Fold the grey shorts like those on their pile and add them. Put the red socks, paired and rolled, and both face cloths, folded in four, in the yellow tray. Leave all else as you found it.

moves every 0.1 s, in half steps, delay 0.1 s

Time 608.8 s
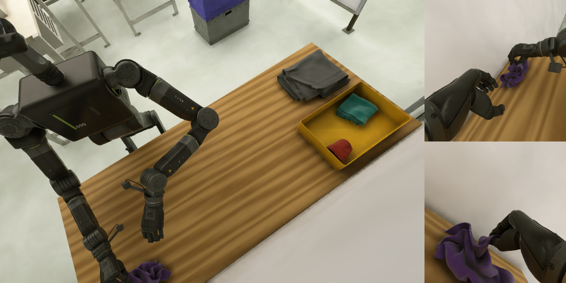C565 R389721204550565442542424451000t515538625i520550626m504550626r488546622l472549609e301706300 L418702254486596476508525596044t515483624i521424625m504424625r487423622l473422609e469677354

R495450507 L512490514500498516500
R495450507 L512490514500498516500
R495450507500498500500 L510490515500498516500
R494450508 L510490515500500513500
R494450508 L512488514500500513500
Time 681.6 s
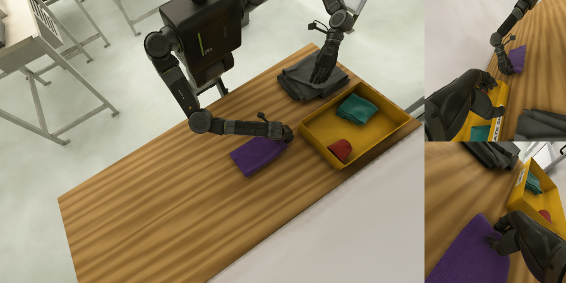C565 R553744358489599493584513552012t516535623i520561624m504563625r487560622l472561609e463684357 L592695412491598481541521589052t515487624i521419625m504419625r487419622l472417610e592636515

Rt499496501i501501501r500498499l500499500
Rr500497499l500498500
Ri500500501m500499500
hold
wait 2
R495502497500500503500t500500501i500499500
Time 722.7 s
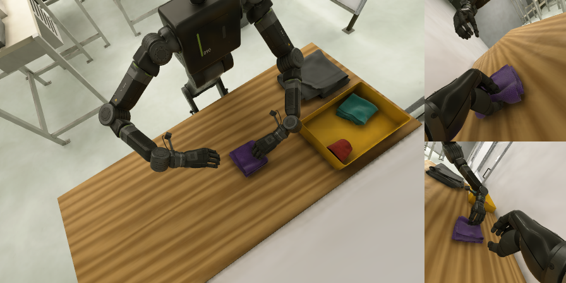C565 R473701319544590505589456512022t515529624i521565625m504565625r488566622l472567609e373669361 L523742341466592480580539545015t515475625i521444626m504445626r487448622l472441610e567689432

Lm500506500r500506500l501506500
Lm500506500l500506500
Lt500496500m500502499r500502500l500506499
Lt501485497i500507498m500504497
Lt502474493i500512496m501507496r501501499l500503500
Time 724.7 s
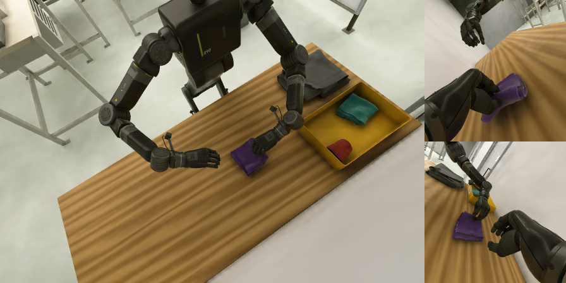C565 R473701319544590505589456512022t515529624i521565625m504565625r488566622l472567609e373669361 L522730340467593482581538546005t514469625i522448626m502449627r488452622l472451610e571685432

L500490503t504467487i497518492
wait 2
L501498502m503512494
hold
L498492501
L494478500
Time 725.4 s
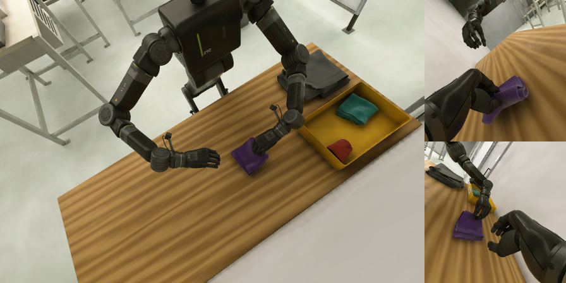C565 R473701319544590505589456512022t515529624i521565625m504565625r488566622l472567609e373669361 L522729340467593482581538546005t514469625i522448626m502450627r488452622l472451610e572685432

L493464498499498498500e513482494
L492460497
L493460498500498500500
L493458498
L496458498498498501500
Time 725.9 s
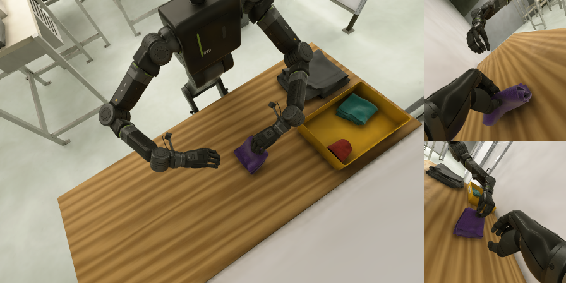C565 R473701319544590506589456512022t515529624i521565625m504565625r488566622l472567609e373669361 L519719338468593481580537547005t514469625i522448626m502450627r488452622l472451610e575680431

L497458500498496501500
L498460501500496503500
L499458498498498504500
L499458498498498504500
L502458499
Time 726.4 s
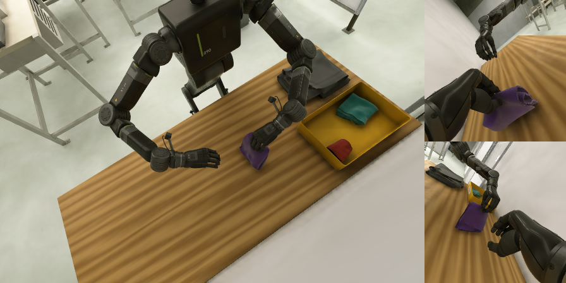C565 R473701319544590505589456512022t515529624i521565625m504565625r488566622l472567609e373669361 L519709337466592479578540548005t514469625i522448626m502450627r488452622l472451610e577677431

L501464502498498501500e512482498
L500480503498498501500
hold
L501498502
hold
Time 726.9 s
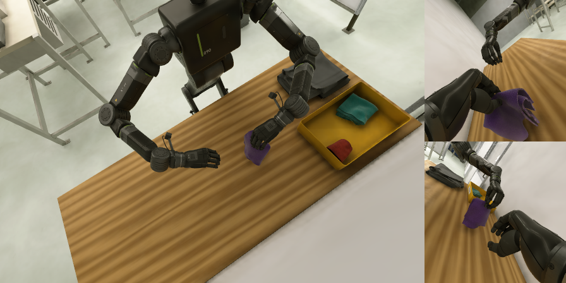C565 R473701319544590505589456512022t515529624i521565625m504565625r488566622l472567609e373669361 L519704337466591478577541549005t514469625i522448626m502450627r488452622l472451610e578675430

hold
hold
hold
hold
hold
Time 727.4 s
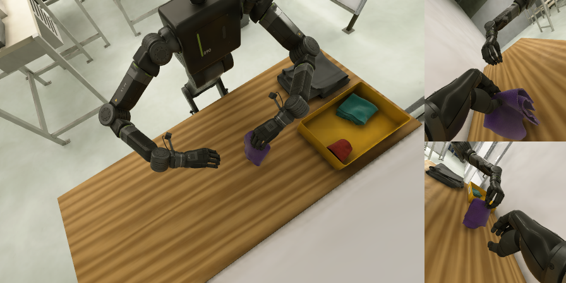C565 R473701319544590505589456512022t515529624i521565625m504565625r488566622l472567609e373669361 L519704337466591478577541549005t514469625i522448626m502450627r488452622l472451610e578675430

hold
hold
hold
hold
hold
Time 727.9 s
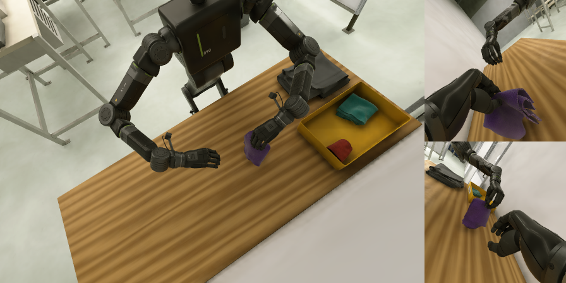C565 R473701319544590505589456512022t515529624i521565625m504565625r488566622l472567609e373669361 L519704337466591478577541549005t514469625i522448626m502450627r488452622l472451610e578675430

hold
hold
hold
hold
hold
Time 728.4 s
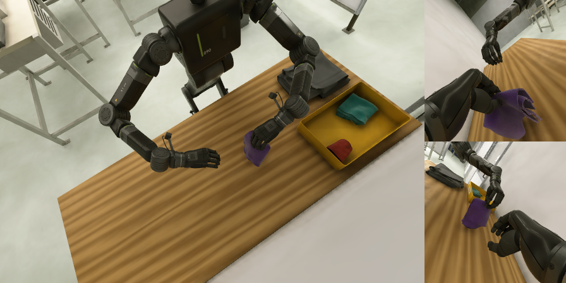C565 R473701319544590505589456512022t515529624i521565625m504565625r488566622l472567609e373669361 L519704337466591478577541549005t514469625i522448626m502450627r488452622l472451610e578675430

hold
hold
hold
L509480498
L516460491500498500500
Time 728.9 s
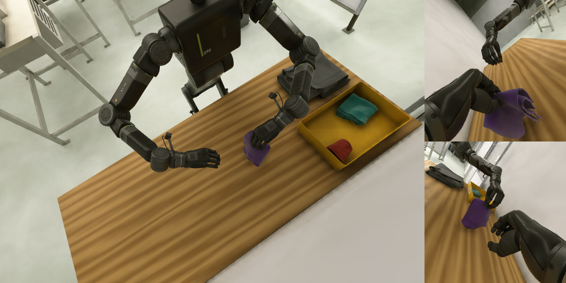C565 R473701319544590505589456512022t515529624i521565625m504565625r488566622l472567609e373669361 L519704337466591478577541549005t514469625i522448626m502450627r488452622l472451610e579674430

L522452489
L525456489500498500500
L527458488
L528460487
L529462488
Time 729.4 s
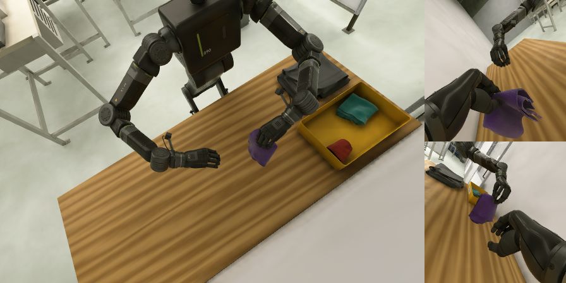C565 R473701319544590505589456512022t515529624i521565625m504565625r488566622l472567609e373669361 L525692333466591478576541550005t514469625i522448626m502450627r488452622l472451610e580668427

L532462488
L534464487500498500500
L536466487
L538468489
L541470489e502472487
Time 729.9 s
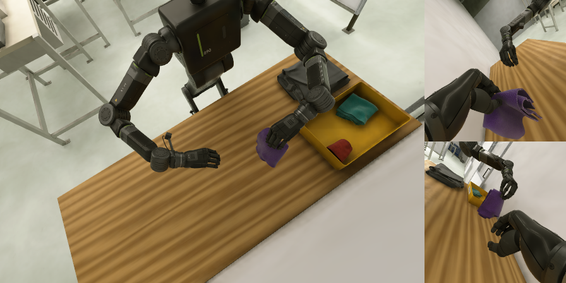C565 R473701319544590505589456512022t515529624i521565625m504565625r488566622l472567609e373669361 L534683329466591478576541551005t514469625i522448626m502450627r488452622l472451610e580663424

L541474489
L539476490
L525486495
hold
hold
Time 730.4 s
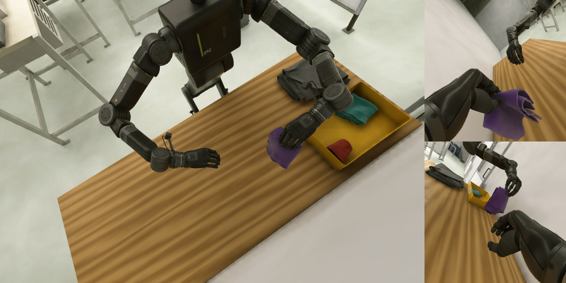C565 R473701319544590505589456512022t515529624i521565625m504565625r488566622l472567609e373669361 L543678326466591478576541551005t514469625i522448626m502450627r488452622l472451610e580658422

hold
B500503500
B500511500
B501523500
B501535500
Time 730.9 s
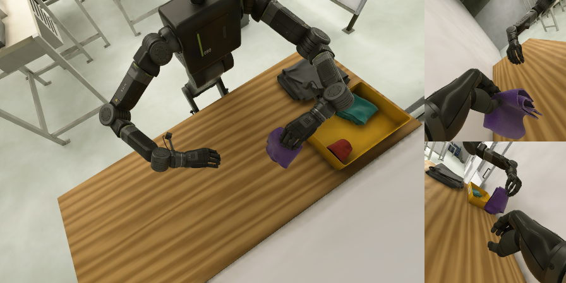C565 R475702320544590506589456512022t515529624i521565625m504565625r488566622l472567609e377669363 L544678327466592478576540551005t514469625i522448626m502450627r488452622l472451610e585658425

B501546500
B500555500
B500560501
B501561501
B501560500
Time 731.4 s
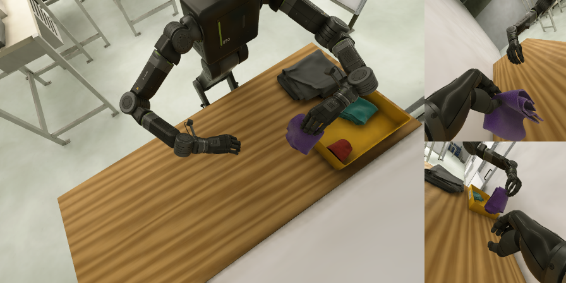C565 R503701339543590505589456513022t515529624i521565625m504565625r488566622l472567609e403669380 L573678345466591477576541551005t514469625i522448626m502450627r488452622l472451610e610658441

B501557500
B501551500
B500544500
B500533500
B500521500
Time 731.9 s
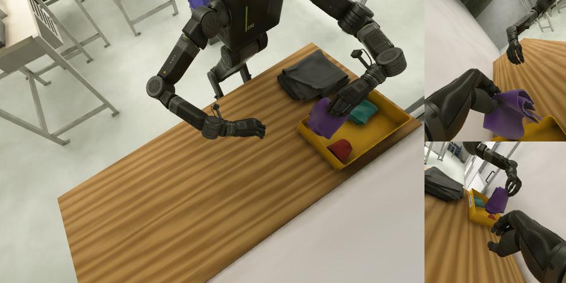C565 R526701353543590505589457512022t515529624i521565625m504565625r488566622l472567609e425669394 L596678360466591477576541551005t514469625i522448626m502450627r488452622l472451610e632658455

B500508500
L490498495
R493500498502500499500
hold
hold
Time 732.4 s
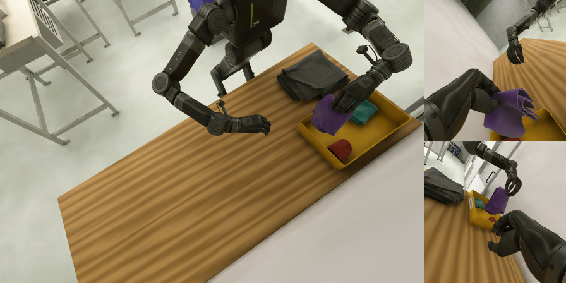C565 R526702353544590506589456512022t515529624i521565625m504565625r488566622l472567609e426669395 L595678359466591478576540551005t514469625i522448626m502450627r488452622l472451610e633658456

hold
hold
hold
hold
hold
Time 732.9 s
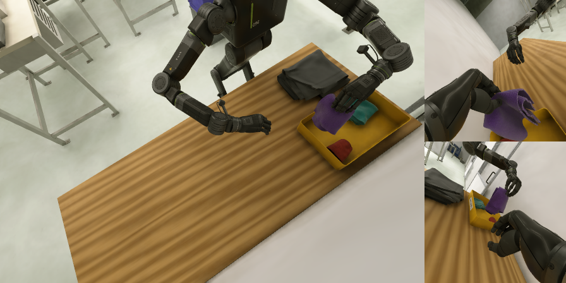C565 R527701353544590506589456512022t515529624i521565625m504565625r488566622l472567609e426669395 L596678360466591478576541551005t514469625i522448626m502450627r488452622l472451610e633658456

hold
hold
hold
hold
hold
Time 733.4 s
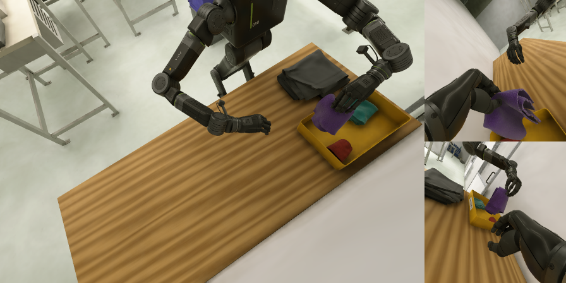C565 R527701353544590506589456512022t515529624i521565625m504565625r488566622l472567609e426669395 L596678360466591478576541551005t514469625i522448626m502450627r488452622l472451610e634658456

hold
hold
hold
hold
hold
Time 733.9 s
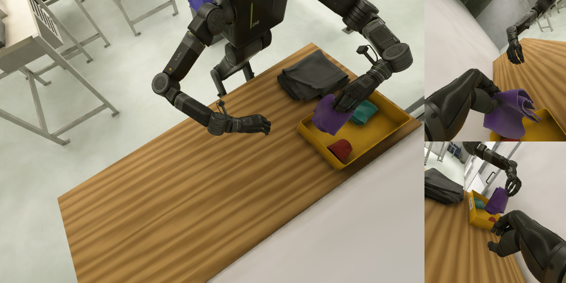C565 R526701353544590506589456512022t515529624i521565625m504565625r488566622l472567609e426669395 L596678360466591478576541551005t514469625i522448626m502450627r488452622l472451610e634658456

hold
hold
hold
hold
hold
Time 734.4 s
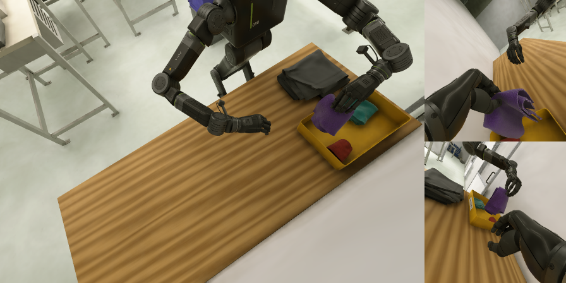C565 R526701353544590506589456512022t515529624i521565625m504565625r488566622l472567609e426669395 L596678360466591478576541551005t514469625i522448626m502450627r488452622l472451610e634658456

hold
hold
hold
hold
hold
L501514504
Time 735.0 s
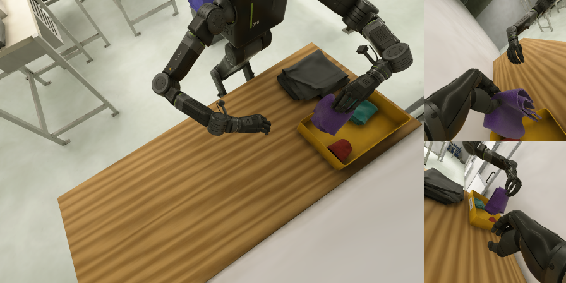C565 R526701353544590506589456512022t515529624i521565625m504565625r488566622l472567609e426669395 L596678360466591478576541551005t514469625i522448626m502450627r488452622l472451610e634658456

L503530503
L501536502
L501534502
L500534503
L501536504
